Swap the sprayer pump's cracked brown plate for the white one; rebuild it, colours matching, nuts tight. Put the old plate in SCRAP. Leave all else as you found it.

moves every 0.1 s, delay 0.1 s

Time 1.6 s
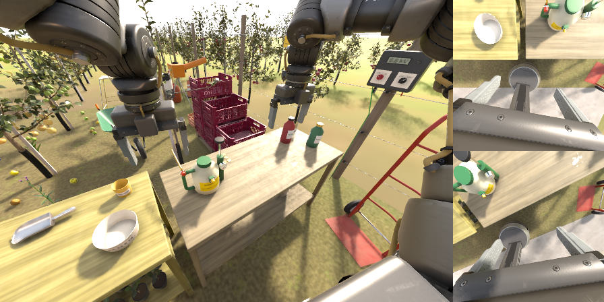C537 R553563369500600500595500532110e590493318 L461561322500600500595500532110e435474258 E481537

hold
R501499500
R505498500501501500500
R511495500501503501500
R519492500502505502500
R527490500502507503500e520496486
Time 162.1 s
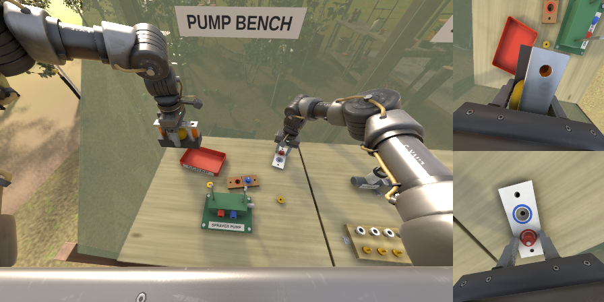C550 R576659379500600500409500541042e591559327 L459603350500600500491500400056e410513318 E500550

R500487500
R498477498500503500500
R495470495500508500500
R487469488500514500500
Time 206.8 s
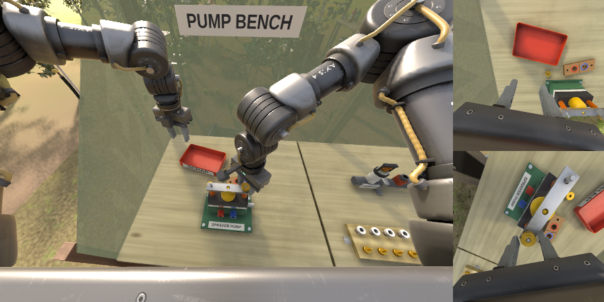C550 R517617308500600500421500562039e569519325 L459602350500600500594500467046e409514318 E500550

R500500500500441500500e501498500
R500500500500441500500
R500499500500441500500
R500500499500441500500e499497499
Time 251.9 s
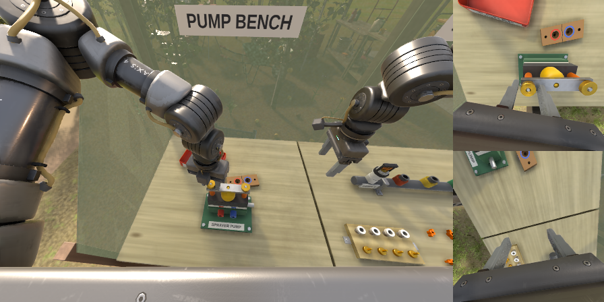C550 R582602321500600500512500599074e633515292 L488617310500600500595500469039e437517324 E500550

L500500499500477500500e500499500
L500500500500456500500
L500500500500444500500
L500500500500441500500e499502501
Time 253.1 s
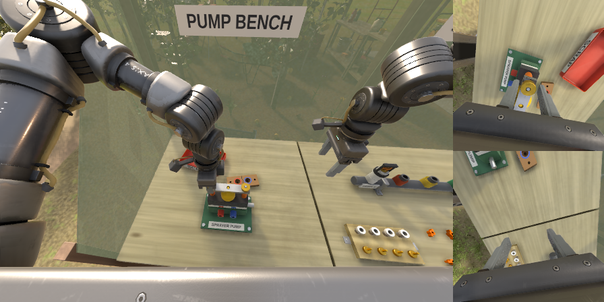C550 R582602321500600500512500599074e633515292 L488617310500600500490500599039e436519325 E500550

L500500500501442500500
L499500499500442500500
L500500499500441500500
L500500500500441500500e500500500
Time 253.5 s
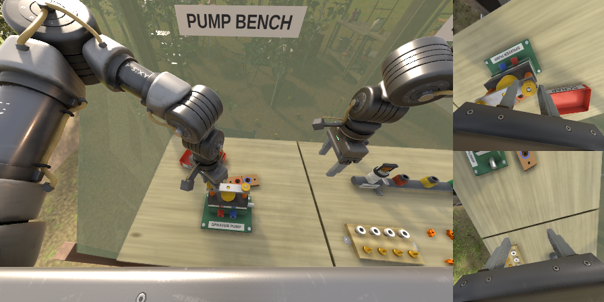C550 R582602321500600500512500599074e633515292 L488617310500600500414500551039e436521326 E500550

L500500500500441500500
L500499500500441500500
L500499500500442500500
L500500500500441500500
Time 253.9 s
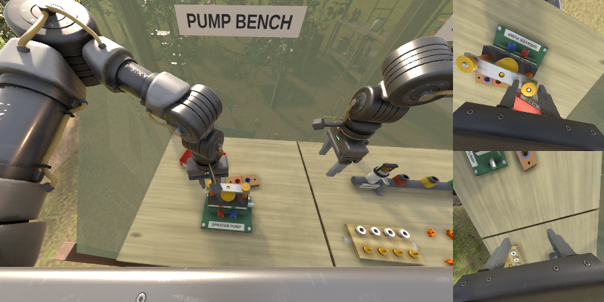C550 R582602321500600500512500599074e633515292 L488617310500600500405500470039e435522326 E500550

L500501500500441500500e500502501
L500500500500440500500
L500500500500442500500
L500500500500442500500e498501501
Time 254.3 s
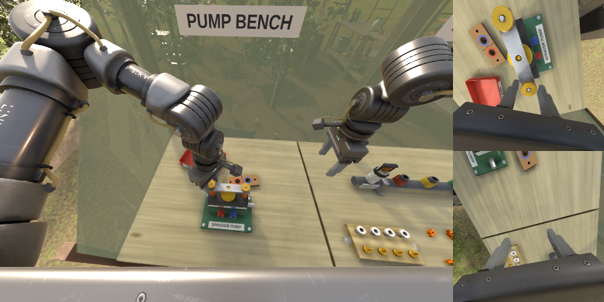C550 R582602321500600500512500599074e633515292 L488617310500600500459500409039e435523326 E500550

L499500500499441500500
L499500500499444500500
L500500499500464500500
L500500499500486500500
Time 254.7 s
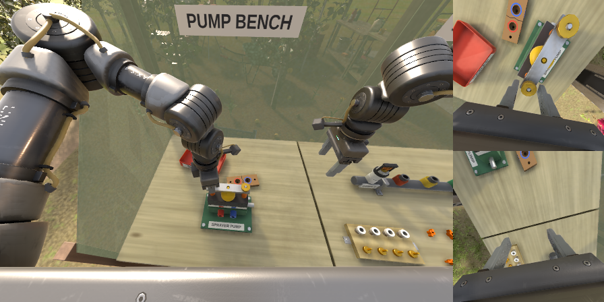C550 R582602321500600500512500599074e633515292 L488617310500600500536500407039e435524327 E500550

hold
hold
hold
L500500500500500500461
hold
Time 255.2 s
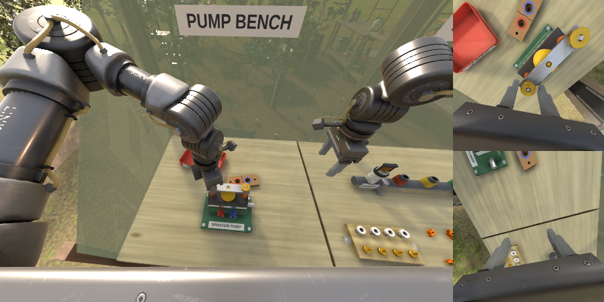C550 R582602321500600500512500599074e633515292 L488617310500600500541499409039e435524327 E500550

hold
hold
hold
hold
L500500500500513500500
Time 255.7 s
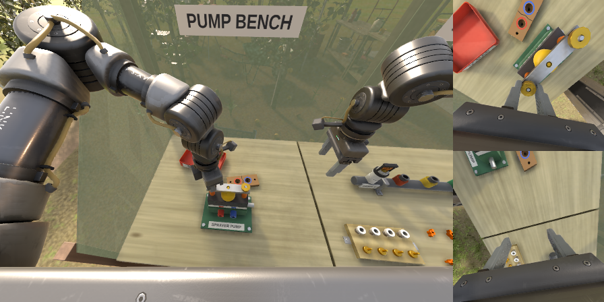C550 R582602321500600500512500599074e633515292 L488617310500600500541500409029e435524327 E500550

L500500500500535500500e501496499
L500500500500552500500
L500500500501557500500
L500500500500559500500
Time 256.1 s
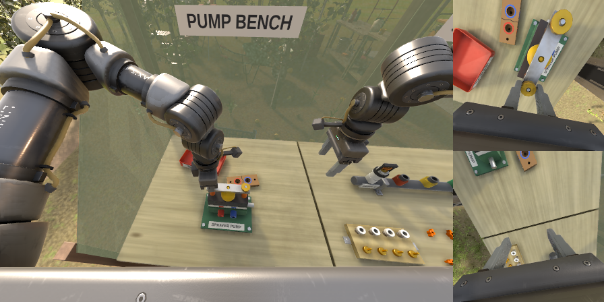C550 R582602321500600501512499599074e633515292 L488617310500600499490500401029e435523326 E500550

L500500500500559500500e502495498
L500500500500559500500
L500500500500559500500
L500500500500559500500
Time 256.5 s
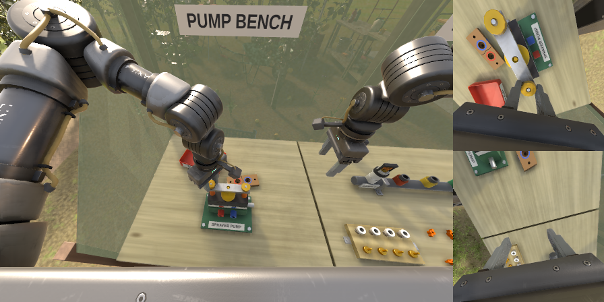C550 R582602321500600500512500599074e633515292 L488617310500600499426499433029e436522326 E500550

L500500500500559500500e502496499
L500500500500559500500
L500500500500559500500
L500500500500559500500
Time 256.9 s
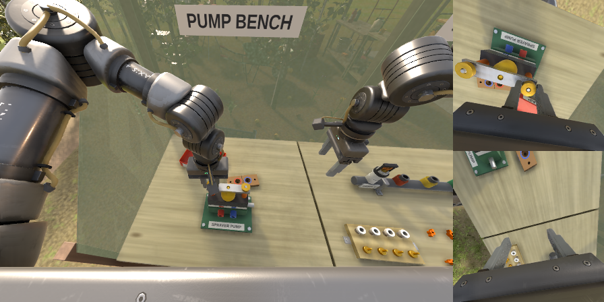C550 R582602321500600501512499599074e633515292 L488617310499600500401499510029e436521326 E500550

L500500500500560500500e501496499
L500500500500559500500
L500500500500559500500
L500500500500559500500e500497499
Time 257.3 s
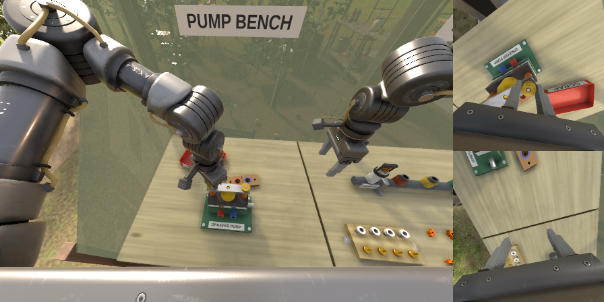C550 R582602321500600501512499599074e633515292 L488618310499600500449499586029e437520325 E500550

L500500500500559500500
L500500500500559500500e501495498
L500500500499558500500
L500500500499559500500
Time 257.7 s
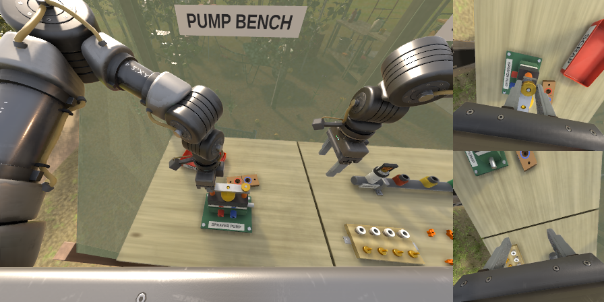C550 R582602321500600500512500599074e633515292 L488618310500600501531499595029e437518325 E500550

L500500500500559500500
L500500500500559500500e501496499
L500500500500559500500
L500500500500559500500
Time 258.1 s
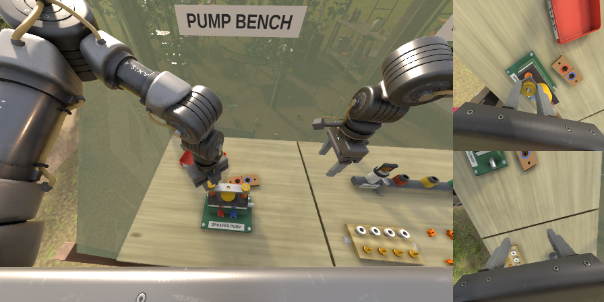C550 R582602321500600500512500599074e633515292 L488618310500600500591500542028e437517324 E500550

L500500500500559500500
L500500500500547500500e502496498
L500500500500524500500
L500500500500507500500
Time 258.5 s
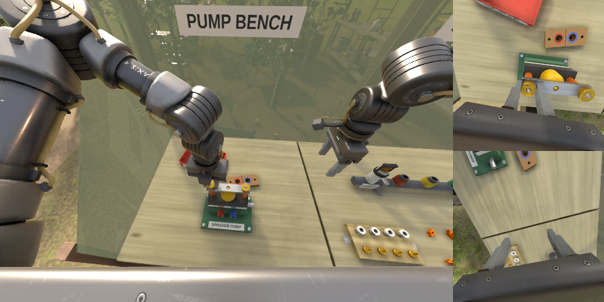C550 R582602321500600500512500599074e633515292 L488618310500600500596500472028e437516324 E500550

hold
hold
L500500500500500500511
hold
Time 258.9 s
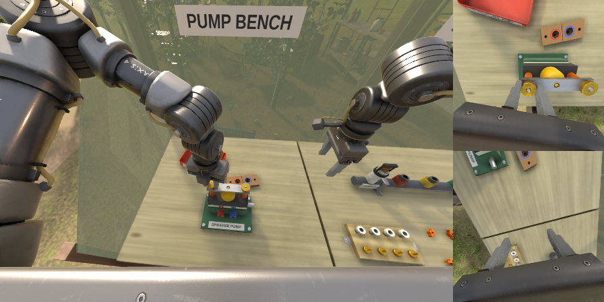C550 R582602321500600500512500599074e633515292 L488618310500600500595500469029e437516324 E500550

hold
hold
L500500500500496500500
L500499500500477500500
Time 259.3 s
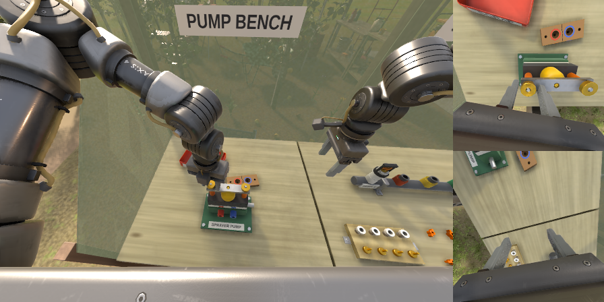C550 R582602321500600500512500599074e633515292 L488618310500600500596500471039e437516324 E500550

L500499500500456500500
L500500499500444500500
L500500499500441500500e500502501
L499500500500441500500
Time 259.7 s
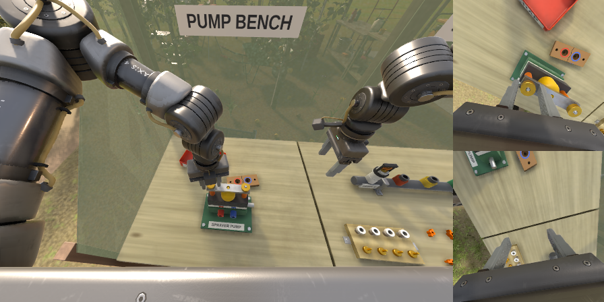C550 R582602321500600500512500599074e633515292 L488618310500600500591500540039e437518324 E500550

L500500500500441500500
L500500500500441500500e499503501
L500500500500442500500
L500500500500441500500
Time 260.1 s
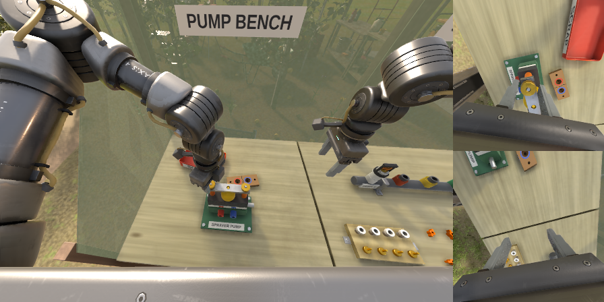C550 R582602321500600500512500599074e633515292 L488618310500600500531500595039e437519325 E500550

L500500500500441500500e500501500
L499500500500441500500
L499500500500441500500
L500500499500440500500
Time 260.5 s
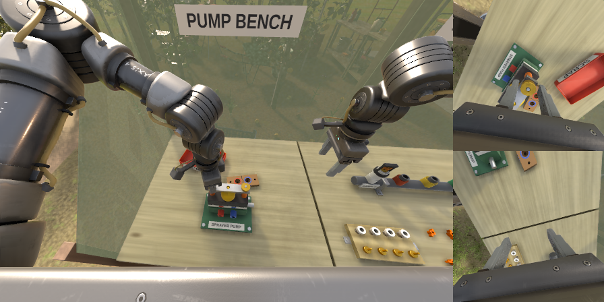C550 R582602321500600500512500599074e633515292 L488617310500600500450500586039e436520325 E500550

L500500500500442500500e501500500
L500500500500441500500
L500499500500442500500
L500500499500441500500
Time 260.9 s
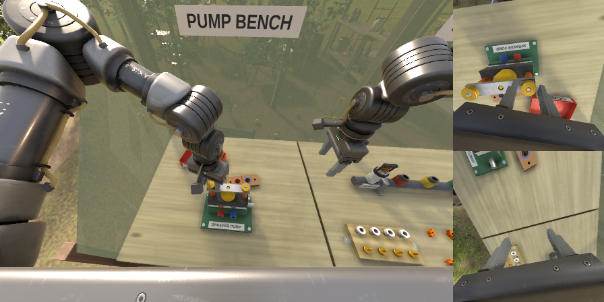C550 R582602321500600501512499599074e633515292 L488618310500600500402500522039e436521326 E500550

L500500500500440500500
L500500500500440500500e499502501
L500500500500441500500
L500500500500441501500
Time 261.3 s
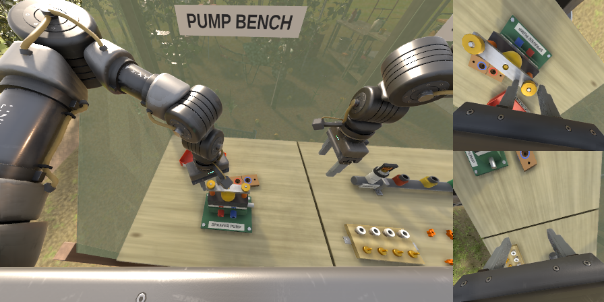C550 R582602321500600500512500599074e633515292 L488618310500600500419500442039e435522326 E500550

L500500499500441500500e501502500
L500500500500441500500
L499500500500441500500
L500500500500440500500
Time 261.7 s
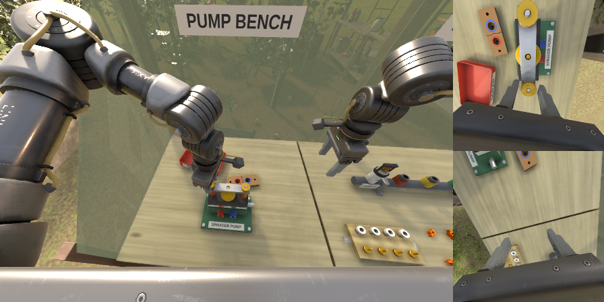C550 R582602321500600500512500599074e633515292 L488618310500600500490500401039e435523326 E500550

L500500500500446500500e500500500
L500500500500465500500
L500499500500486500500
hold
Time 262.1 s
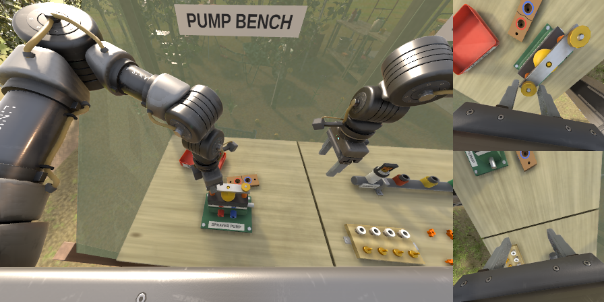C550 R582602321500600500512500599074e633515292 L488617310500600500541500409039e435523326 E500550

hold
hold
L499500499500500500461
hold
L500500500
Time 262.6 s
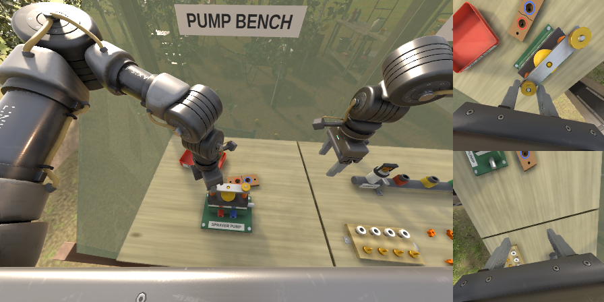C550 R582602321500600500512500599074e633515292 L488617310500600500541500409029e435523326 E500550

hold
L500500500500513500500
L500500500500535500500
L500500500500551500500
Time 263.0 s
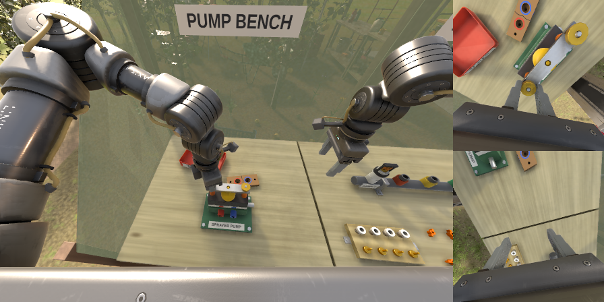C550 R582602321500600500512500599074e633515292 L488617310500600500520500402028e435523326 E500550

L500500500500558500500e501497499
L500500500500559500500
L500500500500559500500
L500500500500560500500e502496499
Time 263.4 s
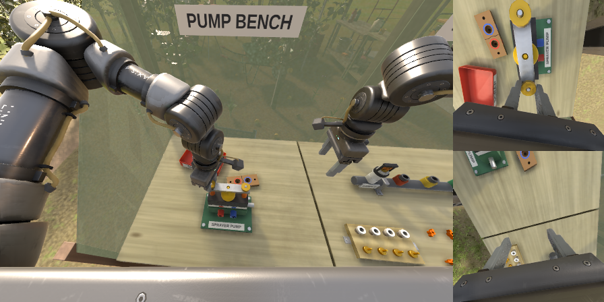C550 R582602321500600501512499599074e633515292 L488617310500600500442500419028e435523326 E500550

L500500500500559500500
L500500500500560500500
L500500500500558500500
L500500500500559500500e502496498
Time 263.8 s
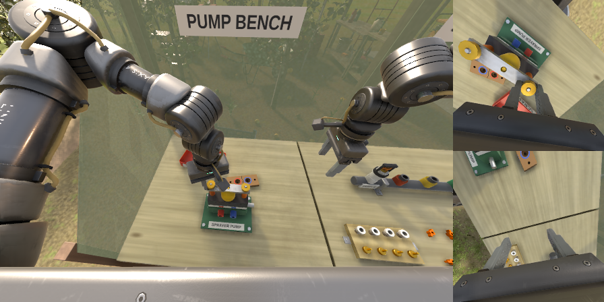C550 R582602321500600500512500599074e633515292 L488618310500600500401500489028e436522326 E500550

L500500500500559500500
L500500500500558500500
L500500500500559500500
L500500500500559500500e503496498
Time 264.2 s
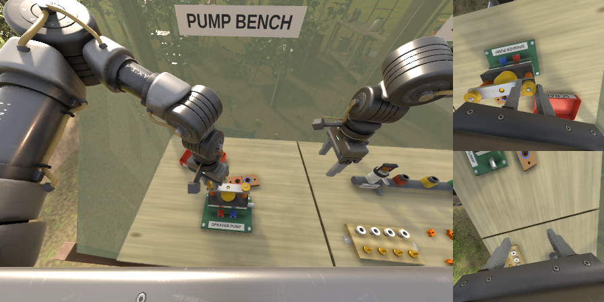C550 R582602321500600500512500599074e633515292 L488618310500600500425500566028e436521325 E500550

L500500500500559500500
L500500500500559500500
L500500500500558500500
L500500500500559500500e502496499
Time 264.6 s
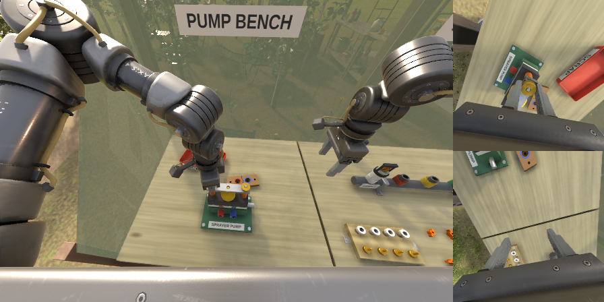C550 R582602321500600500512500599074e633515292 L488618310500600500500500600028e437519325 E500550

L500500500500559500500
L500500500500560500500
L500500500500558500500e501496498
L500500500500558500500
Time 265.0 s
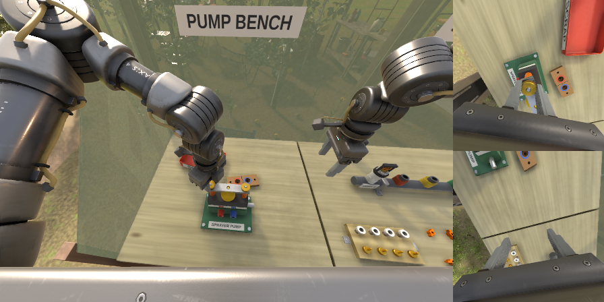C550 R582602321500600500512500599074e633515292 L488618310500600500574500568028e437518325 E500550

L500500500500559500500
L500500500500559500500
L500500500500559500500e501496499
L500500500500547500500
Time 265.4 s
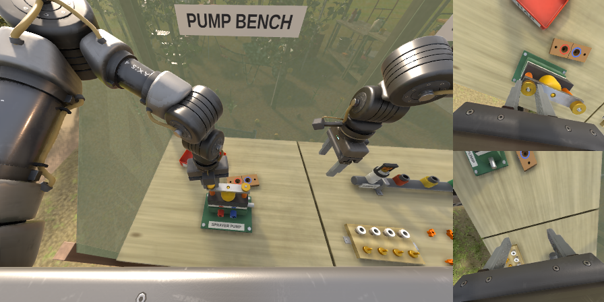C550 R582602321500600500512500599074e633515292 L488618310500600500600500501028e437517324 E500550

L500500500500524500500
L500500500500507500500
hold
hold
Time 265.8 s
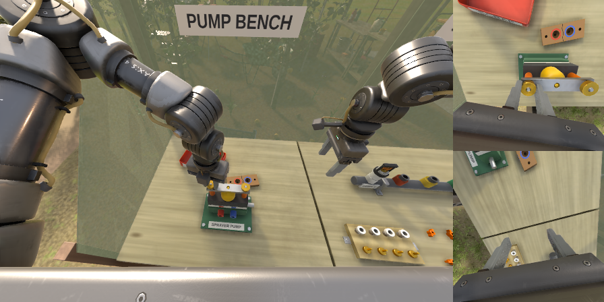C550 R582602321500600500512500599074e633515292 L488618310500600500595500469027e438517324 E500550

L500500500500500500512
hold
hold
hold
L500500500500488500500
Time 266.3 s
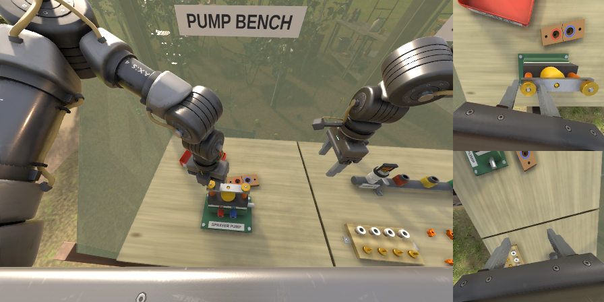C550 R582602321500600500512500599074e633515292 L488618310500600500595500469039e438517324 E500550

L500500500500467500500
L500500500500452500500
L500500500500446500500e500500500
L499500500500445500500
